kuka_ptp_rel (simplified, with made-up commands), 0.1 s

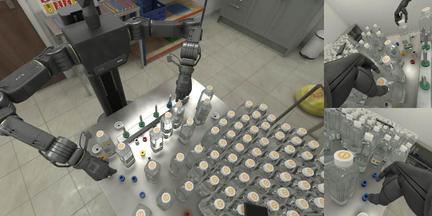R joints 103 64 -111 94 100 -40 19, 579 -278 157, -5 30 -95, 98 22 2, 21, tips 13 16 104, 13 63 106, 5 36 62, -8 34 55, -18 33 50. L joints 95 51 -81 104 95 -64 16, 524 120 249, -10 -10 -99, -75 67 0, 21, tips 13 -16 105, 13 -63 106, 5 -36 62, -8 -34 55, -18 -33 50. Torso joints 693. Base. Camera 831 -242 823, -43 38 -82, 64 77 3

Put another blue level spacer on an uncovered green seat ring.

R: PTP_REL {A1 -2.52, A2 -1.31, A3 -0.94, A4 -2.46, A5 2.15, A6 3.39, A7 -1.20}
R: GRIP(22.5)
L: PTP_REL {A1 0.02, A2 0.02, A3 0.01, A4 0.05, A5 0.00, A6 -0.01, A7 0.03}
L: GRIP(21.3)
